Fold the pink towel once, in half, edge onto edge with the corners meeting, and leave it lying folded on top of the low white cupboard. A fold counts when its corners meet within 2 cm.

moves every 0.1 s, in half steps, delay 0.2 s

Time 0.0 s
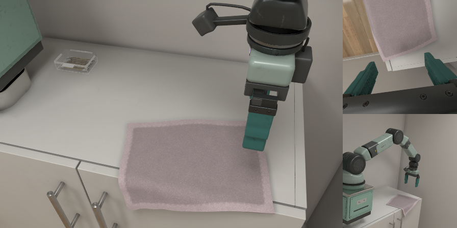C545 R525583329500600500527500596094e460480352

hold
R494502508500486500500
R484506521500464500500
R476512527500448500500
R473516532500438500500
R473516532500436500500
R474518533500436500500
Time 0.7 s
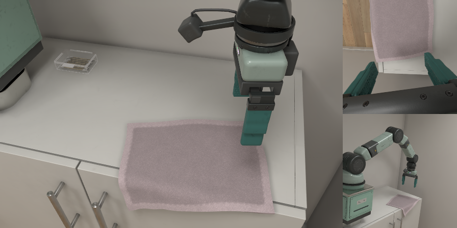C545 R521585333500600500499500600094e459478352

R474520530500436500500
R475520529500436500500
R475522529500436500500
R477522530500436500500
R479522527500438500500
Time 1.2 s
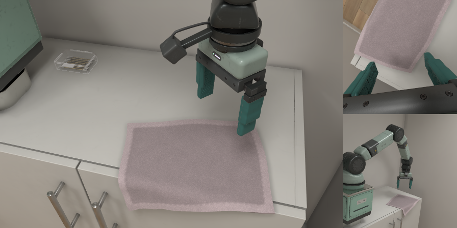C545 R515590342500600500442500581094e456475350

R478526526500436500500
R479528524502436501500
R482528524500436500500
R483528522500440500500
R481530521500444500500
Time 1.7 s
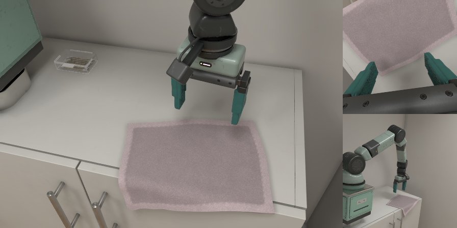C545 R509596349500600500406500535094e456476347

R487522513500460500500
R495510506500480500500
hold
hold
R501512498
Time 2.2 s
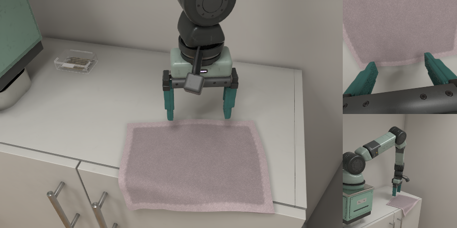C545 R506602352500600500400500499094e456478346

R502526497
R501542498
R501548498
R500544500
R502530504
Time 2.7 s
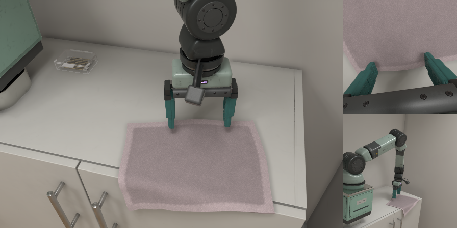C545 R506608352500600500400500500094e458482345

R507516518
R510506533
R512504547
R512504553
R514504557
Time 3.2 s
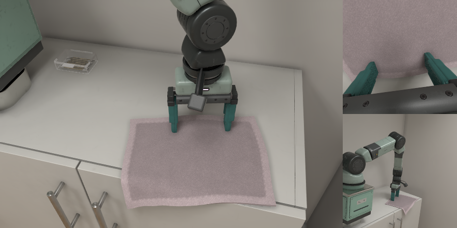C545 R508613356500600500400500500094e462487348

R514504557
R514504557
R513504555
R514504551
R513500545
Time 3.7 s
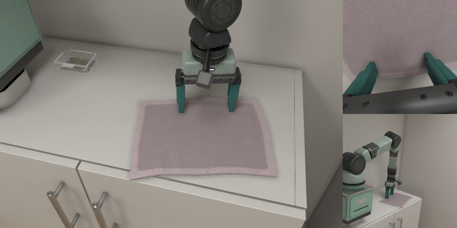C545 R512613370500600500400500500094e465488357

R513484523
R518466499500500500490
R535452474
R549450462500500500471
R558458454
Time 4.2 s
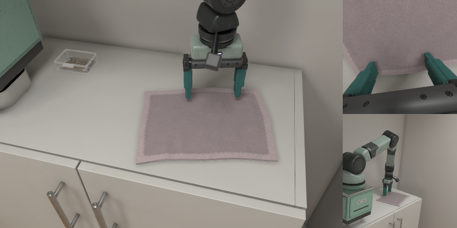C545 R516608376500600500400500500093e466487362

R561470454500500500474
R559482452
R557486456500500500479
R551492461
R544496466
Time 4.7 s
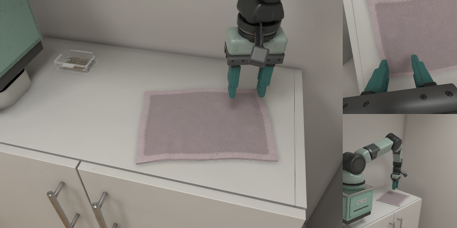C545 R531600364500600500400500500039e466491356

R526500480
hold
hold
hold
R502516501
R502534501
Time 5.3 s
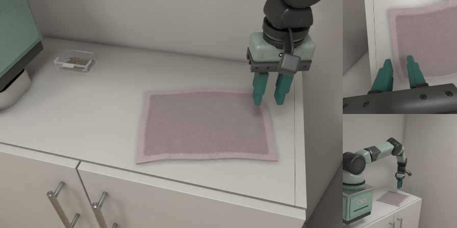C545 R539599358500600500400500500030e468500355

R502552501
R503558500
R502550501
R500538500500500500495
R498520499
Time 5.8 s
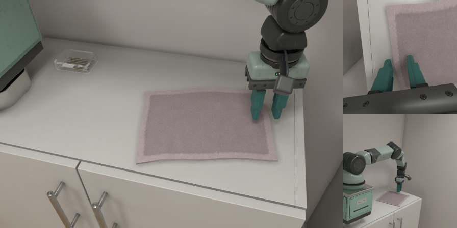C545 R539610358500600500400500500030e470507356

R496506499500500500486
R492504501
R490504500500500500492
R487502500
R488504499
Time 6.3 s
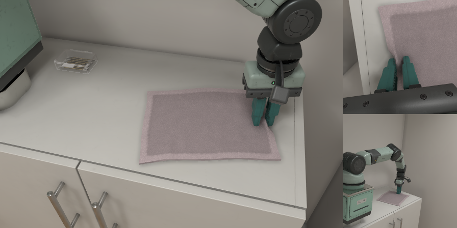C545 R538613358500600500400500500011e470510356

R492504501
hold
hold
R497504500500500500495
R497504500500500500495
R497504500500500500495
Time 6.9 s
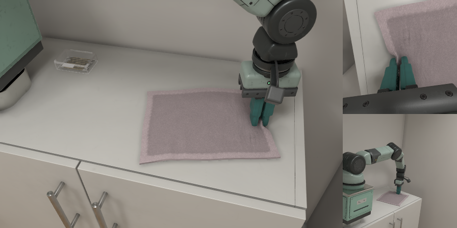C545 R537613358500600500400500500009e470508355

hold
R496502499
R483494499500500490500
R468484498500500477500
R456476499502502468500
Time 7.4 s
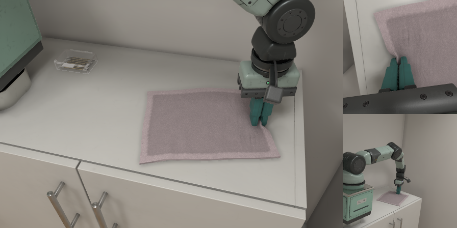C545 R536613358501600500400501499007e470508355

R452472501500500464500
R449476501501500463500
R452480503501500463500
R452482503501500463500
R456482504501500463500
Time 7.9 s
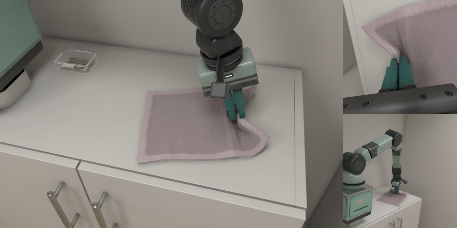C545 R524607358531595500405531500007e463484355

R452482501501500463500
R443482499501500463500
R433484499500500464500
R427488499499500472500
R426494498499500484500
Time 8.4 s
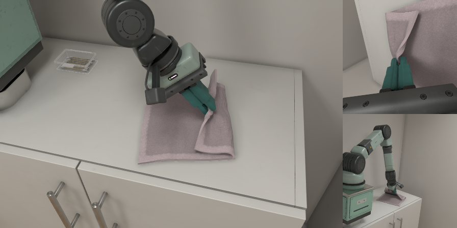C545 R510602358561579500421561500005e464477377

R422502500
R433508501501500506500
R449512501500500513500
R472508501
hold
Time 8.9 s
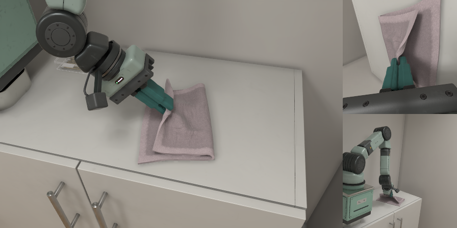C545 R491602358566575500425566500005e466480377

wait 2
R500500500
R498502499
R493508500500500503500
R487516500501500506500
R482522501500500507500
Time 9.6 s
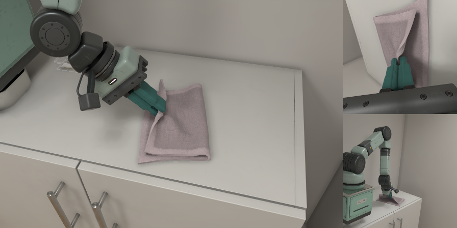C545 R488603358564577500423564500005e466480377

R479524501500500507500
R480524500500500507500
R483520499501500506510
R488512499500500503509
hold
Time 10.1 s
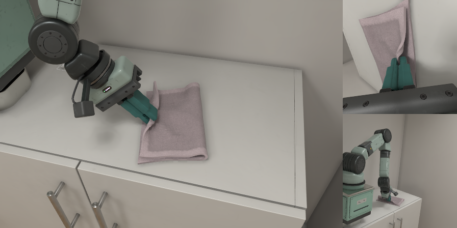C545 R483609358559580500420559500005e468484376

hold
hold
hold
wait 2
R488490503500500513500
R471478505499500527505
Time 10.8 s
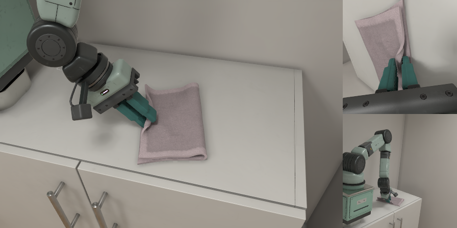C545 R482610358559581500419559500014e468485376

R465468503500500536500
R467462500501500538514
R479456491502500537500
R489450484500500536517
R496450476500500533500
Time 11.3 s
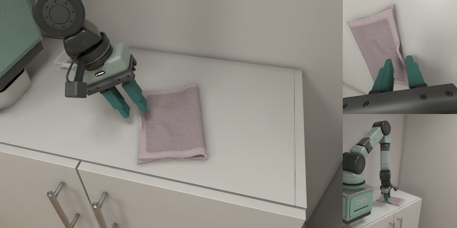C545 R475603359536593500407536500028e461470377

R501458476499500524500
R504460472499500522520
R510456470499500522500
R517448462500500520521
R521450463502500517500
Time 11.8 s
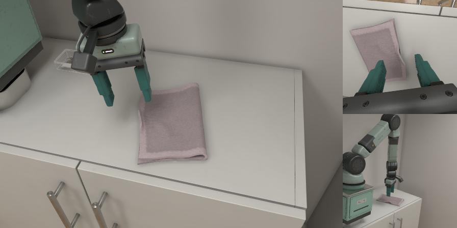C545 R475591353511599500401511500065e443456354

R523458467501500511500
R518472476501500506500
R507488491500500503500
R501500498
hold
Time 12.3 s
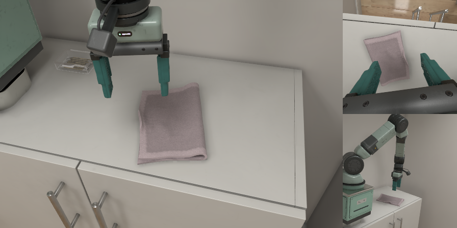C545 R480580344501600500400501500080e431456337

hold
hold
hold
hold
hold
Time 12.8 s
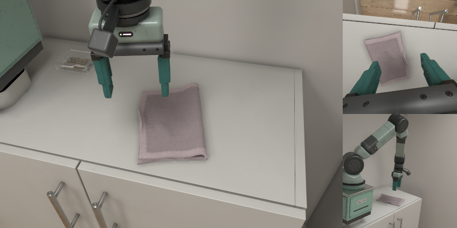C545 R480580344500600500400500500080e431456337

hold
hold
hold
hold
hold
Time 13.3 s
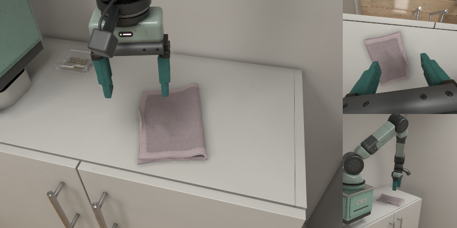C545 R480580344500600500400500500080e431456337

done
